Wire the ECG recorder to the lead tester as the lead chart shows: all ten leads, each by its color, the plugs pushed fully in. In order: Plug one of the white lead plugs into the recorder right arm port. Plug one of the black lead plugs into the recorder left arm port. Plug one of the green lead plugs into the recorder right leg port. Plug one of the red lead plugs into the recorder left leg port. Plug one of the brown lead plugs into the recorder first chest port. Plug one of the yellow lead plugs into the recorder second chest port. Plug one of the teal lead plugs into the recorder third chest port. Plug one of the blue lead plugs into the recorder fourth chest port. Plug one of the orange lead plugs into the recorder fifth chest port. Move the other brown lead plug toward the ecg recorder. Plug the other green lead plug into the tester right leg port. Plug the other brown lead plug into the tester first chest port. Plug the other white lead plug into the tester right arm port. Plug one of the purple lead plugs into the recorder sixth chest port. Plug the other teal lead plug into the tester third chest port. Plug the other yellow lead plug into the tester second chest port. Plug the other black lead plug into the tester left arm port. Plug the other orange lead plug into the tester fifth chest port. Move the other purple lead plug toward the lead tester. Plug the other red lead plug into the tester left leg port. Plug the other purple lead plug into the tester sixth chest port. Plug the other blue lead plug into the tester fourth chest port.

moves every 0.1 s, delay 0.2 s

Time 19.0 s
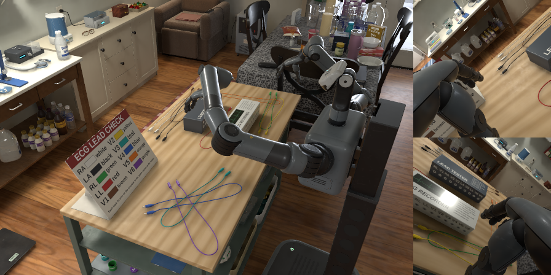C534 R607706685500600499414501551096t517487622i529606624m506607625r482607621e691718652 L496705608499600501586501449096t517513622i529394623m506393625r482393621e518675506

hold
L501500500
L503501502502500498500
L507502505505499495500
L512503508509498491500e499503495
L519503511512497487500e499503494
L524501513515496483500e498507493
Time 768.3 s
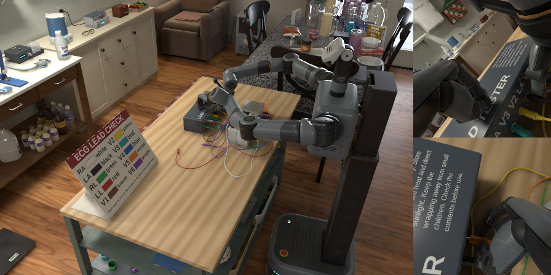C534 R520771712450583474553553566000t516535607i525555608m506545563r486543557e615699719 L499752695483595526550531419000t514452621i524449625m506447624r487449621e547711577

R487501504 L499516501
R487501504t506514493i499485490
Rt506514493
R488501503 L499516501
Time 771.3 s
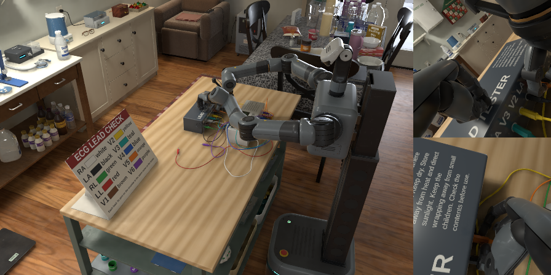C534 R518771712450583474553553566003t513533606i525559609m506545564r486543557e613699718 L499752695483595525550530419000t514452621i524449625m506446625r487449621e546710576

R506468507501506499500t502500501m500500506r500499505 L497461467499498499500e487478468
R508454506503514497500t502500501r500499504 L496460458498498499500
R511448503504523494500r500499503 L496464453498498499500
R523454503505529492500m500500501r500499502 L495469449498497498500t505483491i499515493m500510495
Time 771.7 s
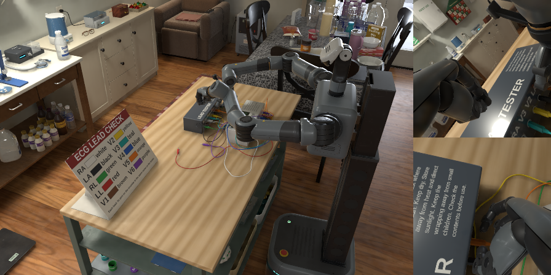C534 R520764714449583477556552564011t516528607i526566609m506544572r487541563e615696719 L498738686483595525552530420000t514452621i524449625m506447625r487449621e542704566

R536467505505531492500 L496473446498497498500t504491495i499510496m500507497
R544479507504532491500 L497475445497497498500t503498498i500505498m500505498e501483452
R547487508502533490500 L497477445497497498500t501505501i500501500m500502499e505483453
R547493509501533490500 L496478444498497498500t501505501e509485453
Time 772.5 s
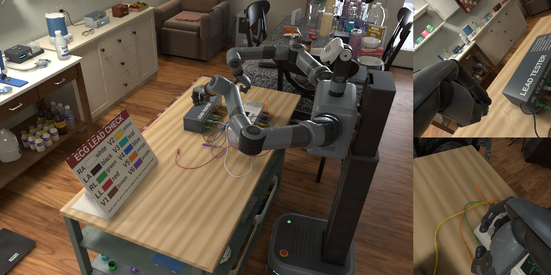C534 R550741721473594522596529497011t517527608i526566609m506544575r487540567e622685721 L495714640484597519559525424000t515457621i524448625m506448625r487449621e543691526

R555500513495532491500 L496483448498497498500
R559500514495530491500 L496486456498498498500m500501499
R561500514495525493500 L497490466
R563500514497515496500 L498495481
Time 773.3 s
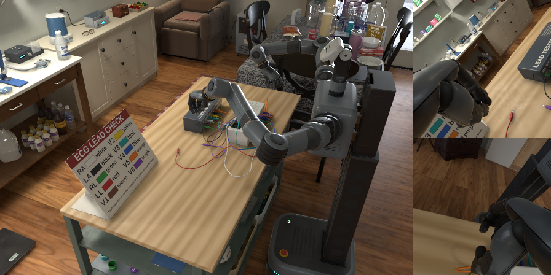C534 R601739731508598520573508432011t517527608i526566609m506544575r487540567e658677721 L493703606486598515564521426000t515458621i524449625m506448625r487449621e556683503

R564502512e542484472
R564502513 Lm500501500
R563503513
R563505513 Lm500502499
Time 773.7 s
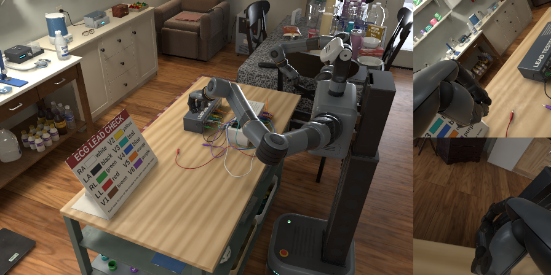C534 R628740737508598520573508432011t517527608i526566609m506544575r487540567e678669711 L492704606487598515564520426000t515458621i524449625m506448625r487449621e556683503

R562507512e523491472
R558509512e518495477
R552512511500500499500e513496482
R539514508 L500500500
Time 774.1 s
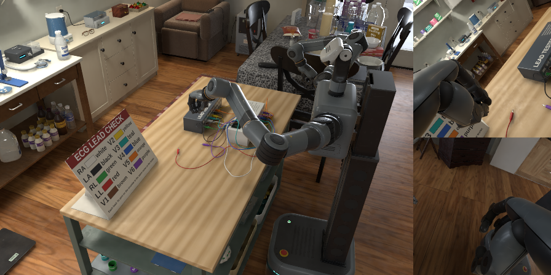C534 R656742743508598519573508432011t517527608i526566609m506544575r487540567e691663697 L492703606486598515564520426000t515458621i524449625m506448625r487449621e556683503

R524514505
R511508502
R503502500
R500500500
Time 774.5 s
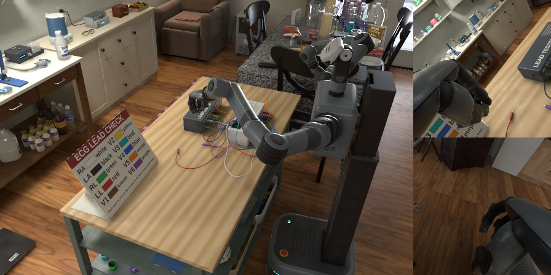C534 R673748746508598519573507432011t517527608i526566609m506544575r487540567e695662692 L493703606486598515564520426000t515458621i524449625m506449625r487449621e556683503

hold
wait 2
B500500502
B500500507
B500500514
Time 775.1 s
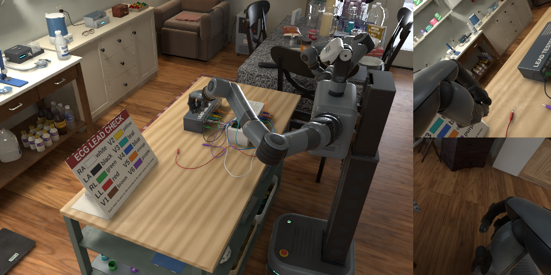C534 R674749747509598519573507432011t517527608i526566609m506544575r487540567e695662692 L492703606486598515564520426000t515458621i524449625m506449625r487449621e556683503

B500500522
L500500499t501500500 B500500529
L500500498 B500500536
R499500500 B500500543
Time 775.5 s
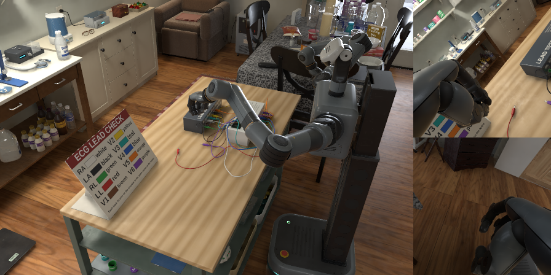C534 R668749748508598520575507434011t517527608i526566609m506544575r487540567e691662694 L492703601486598515567520428000t515458621i524448625m506449625r487449621e560683500

B500500549
B500500554
R499499499 B500500559
L500500499500499500500 B500500564
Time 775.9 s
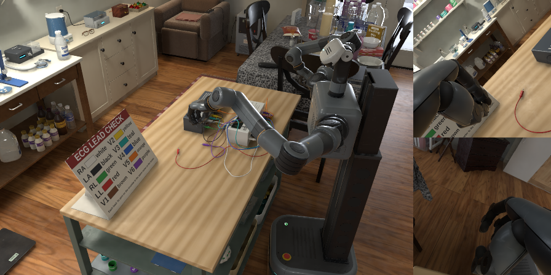C534 R649749749506598521583507444011t517527608i526566609m506544575r487540567e678662698 L493703580484598513575520437000t515458621i524448625m506449625r487449621e572683489

B500500569
R500500500 B500500573
B500500577
B500500580
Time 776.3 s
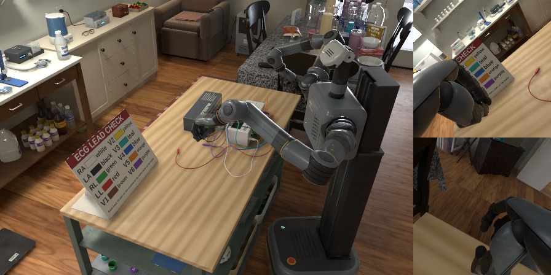C534 R619749745502598521592507461011t517527608i526566609m506544575r487540567e658662702 L498704551482598509586520454000t515458621i524448625m506449625r487449621e594683476

B500500582
L501500499 B500500584
B500500585
B500500585
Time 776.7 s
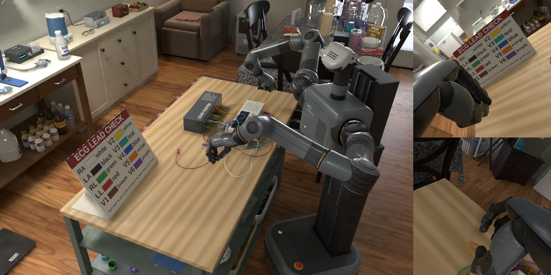C534 R584749734497598521598507484011t517527608i526566609m506544575r487540567e632662701 L512704516480598505595520475000t515458621i524448625m506449625r487449621e623683467

B500500584
R500500500 B500500584
B500500582
B500500579
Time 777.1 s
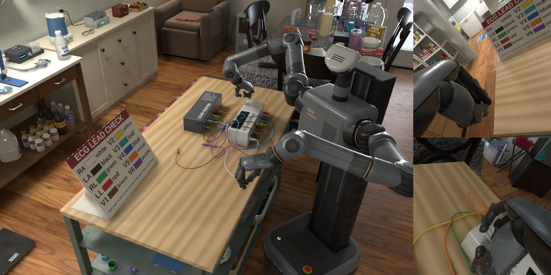C534 R551749713491598520599507509011t517527608i526566609m506544575r487540567e605662693 L537704484480598500598520500000t515458621i524448625m506449625r487449621e656683464

B500500576
B500500573
B500500569
B500500564
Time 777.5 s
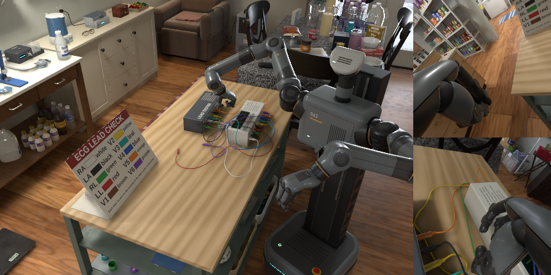C534 R525749686487598517594507533011t517527608i526566609m506544575r487540567e583662679 L566704460480598495595520523000t515458621i524448625m506449625r487449621e687683469

L499500500 B500500558
R501500501 B500500552
B500500547
L500499501 B500500541
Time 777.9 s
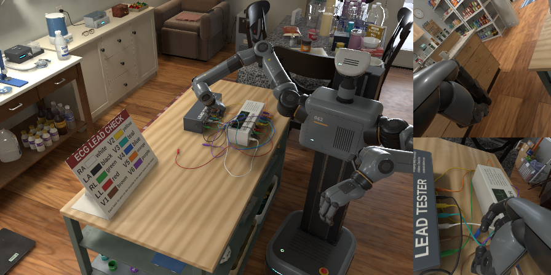C534 R509749659484598514586507551011t517527608i526566609m506544575r487540567e567662664 L594704446482598491589520542000t515458621i524448625m506449625r487449621e711683479

B500500534
R500500501 B500500527
L499500500 B500500520
B500500513
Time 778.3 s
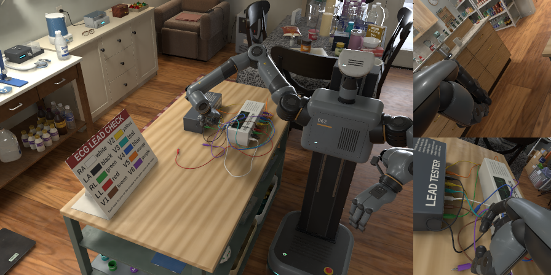C534 R502749641482598512579507561011t517527608i526566609m506544575r487540567e559662653 L613704440483598489583520553000t515458621i524448625m506449625r487449621e725683488

R500500501 L498500501500501500500 B500500506
hold
hold
hold
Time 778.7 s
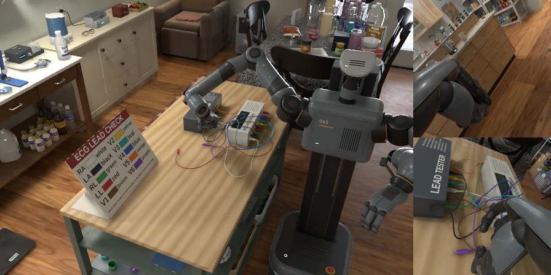C534 R500749635482598511576507565011t517527608i526566609m506544575r487540567e557662649 L620704439483598488581520556000t515458621i524448625m506449625r487449621e729683491

R501512500
R501526501
R501536501500501500500
R502540501
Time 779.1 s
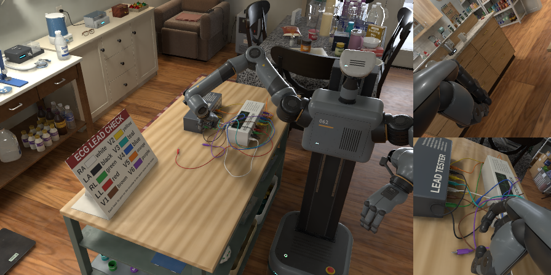C534 R500751635481598511576507564011t517527608i526566609m506544575r487540567e556662649 L620704439483598488581520555000t515458621i524448625m506449625r487449621e729683491

R502537501e483510493
R502529501e486510495
R501516500
R501505500
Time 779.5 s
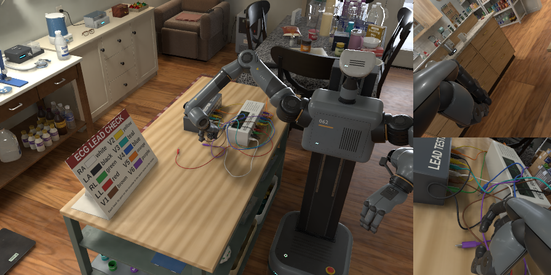C534 R501767635482598512577507564011t517527608i526566609m506544575r487540567e549665646 L619704439483598488581520555000t515458621i524448625m506449625r487449621e729683491

R501500499 L501500500
hold
hold
hold
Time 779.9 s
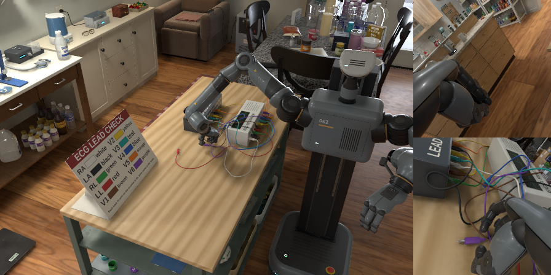C534 R501771635482598511577507564011t517527608i526566609m506544575r487540567e547667645 L619704439483598488581520555000t515458621i524448625m506449625r487449621e729683491

R500499501
R501498501
R501499501
hold
hold
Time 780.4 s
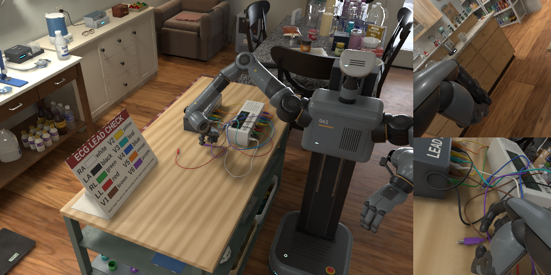C534 R502771636482598511577507564011t517527608i526566609m506544575r487540567e547667645 L619703439483598488581520555000t515458621i524448625m506449625r487449621e729683491

R499502502501496500500
R498503503501492500500
R497504503500490500500
R497504504500490500500
hold
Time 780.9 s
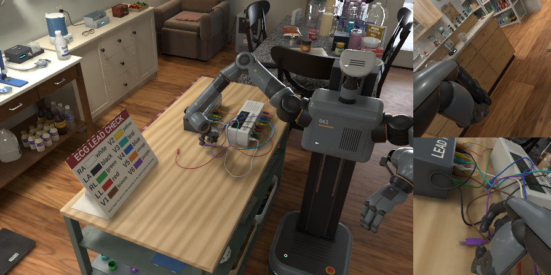C534 R501772636481598511573507568011t517527608i526566609m506544575r487540567e547666645 L619703439483598488581520555000t515458621i524448625m506449625r487449621e729683491

R500501501500498500500
R500500500
hold
hold
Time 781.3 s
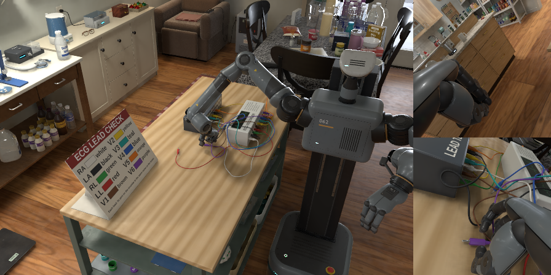C534 R500773637480598509566507575011t517527608i526566609m506544575r487540567e547666645 L619703439483598488581520555000t515458621i524448625m506449625r487449621e729683491

R500502500
R500505500
R500506500
R500505499
R500505499
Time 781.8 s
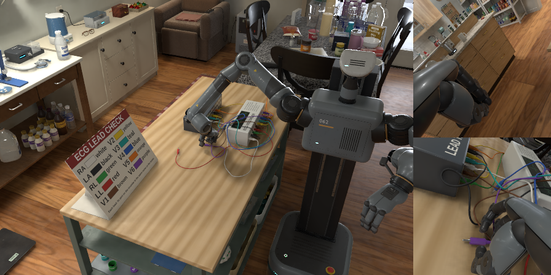C534 R500774637480598509566507575011t517527608i526566609m506544575r487540567e546666645 L619703439483598488581520555000t515458621i524448625m506449625r487449621e729683491

R500506500
R500505500
R500505500
R500505500
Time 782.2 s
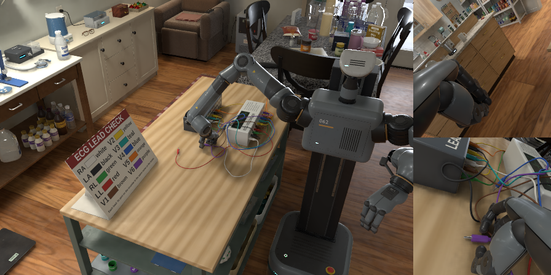C534 R500776637480598509566507575011t517527608i526566609m506544575r487540567e545667643 L619703439483598488581520555000t515458621i524448625m506449625r487449621e729683491

R500505500
hold
R500500500i500500501
hold
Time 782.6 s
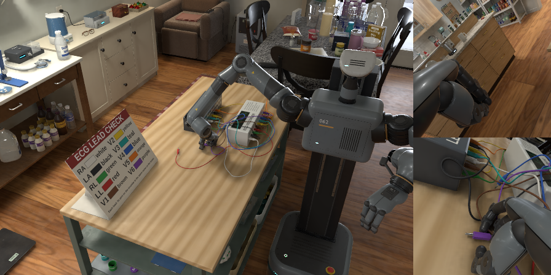C534 R500778637480598509566506575011t517527608i526566609m506544575r487540567e543668643 L619703439483598488581520555000t515458621i524448625m506449625r487449621e729683491

hold
hold
hold
hold
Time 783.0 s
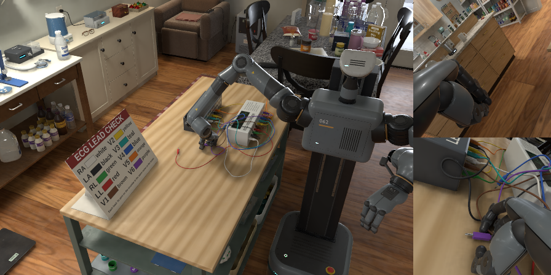C534 R500778637480598509566506575011t517527608i526566609m506544575r487540567e544667643 L620704439483598488581520555000t515458621i524448625m506449625r487449621e729683491

Rt500501500i500498500
Rt500505500i500495500
R500501499499499500500
R499501499i500495500
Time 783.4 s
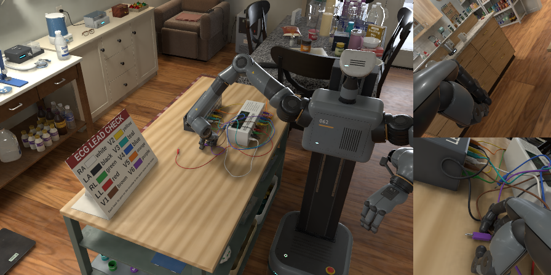C534 R500778637480598509566506575010t517528608i526565609m506544575r487540567e544667643 L620703439483598488581520555000t515458621i524448625m506449625r487449621e729683491

Ri500495500
Rt500501500i500495500
Rt500501500i500495500
Rt500503500i500495500
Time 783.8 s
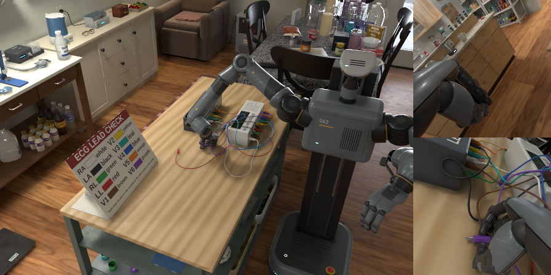C534 R500778637480598509566507575003t517532608i525560609m506544575r487540567e544667643 L620703439483598488581520555000t515458621i524448625m506449625r487449621e729683491

Rt500501499i500498499
Rt501508496i499492495m500500498r500500498
Rt502514493i499486491m500500497r500500497
Rt503517492i499484490m500500497
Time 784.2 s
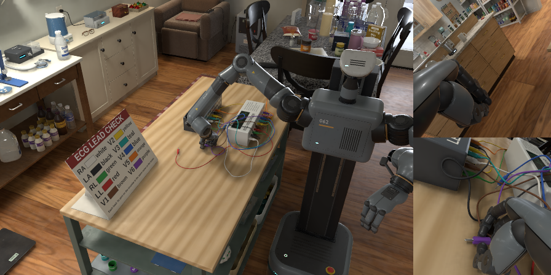C534 R500778637480598509566507575001t517533608i525557609m506544575r487540567e544667643 L620703439483598488581520555000t515458621i524448625m506449625r487449621e729683491

R500500500m500500497r500500497
Rm500500497r500500497
Rt503515493i499486491m500500497r500500497
Rt502510495i499489494m500500497r500500497
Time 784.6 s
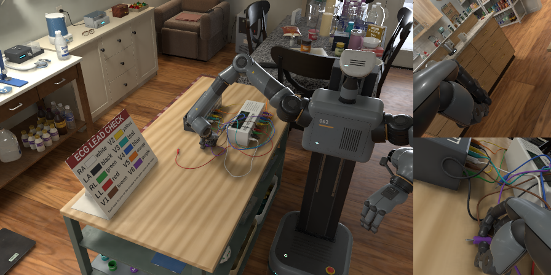C534 R500778637480598508566507575000t516535607i525555608m506544571r487540563e544667643 L620703439483598488581520555000t515458621i524448625m506449625r487449621e729683491

Rt503510496i499490495m500500497r500500497 Lt501499500
R496496500i499490494m500500497
R489490501i499489494m500500497r500501498
R481488503t502507497i499492496m500500497r500501498
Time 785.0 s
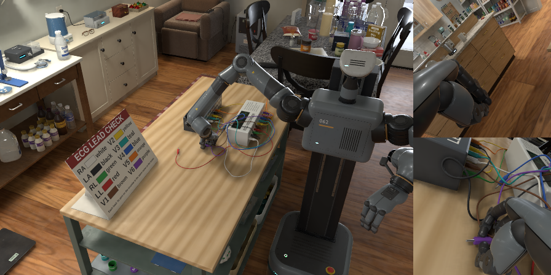C534 R500778637480598508566507575000t516535607i525555609m506544567r487540559e544667643 L620703439483598488581520555000t515458621i524448625m506449625r487449621e729683491

R473488506
R468490508m500501498r500501499
R465493509m500501499r500502499
R464496511t503509496i499490494
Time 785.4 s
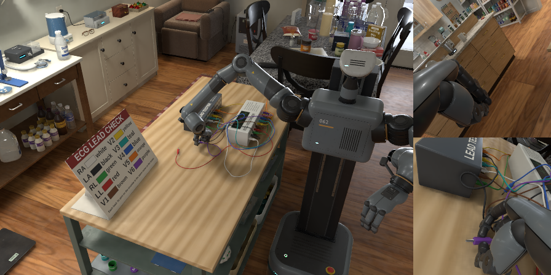C534 R491773639480598508566507575000t516535607i525555609m506544564r487541557e543668642 L620703439483598488581520555000t515458621i524448625m506449625r487449621e729683491

R464498511500500501500t503511495i499489493 Lt501500500
R465500512t503513494i499487492
R465502512t504514493i499486491
R466504512500500500500t504516492i499485490
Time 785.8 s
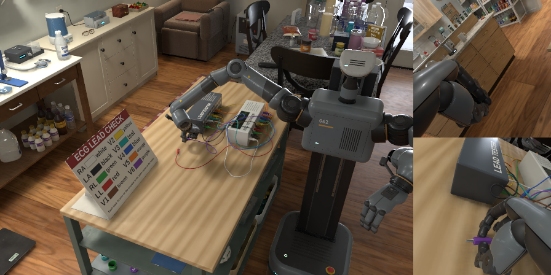C534 R475771643480598508566507575000t516535607i525555609m506545563r486543556e537671637 L619703439483598488581520555000t515458621i524448625m506449625r487449621e729683491

R468505512i499484489
R473506510
R478507509
R487505506
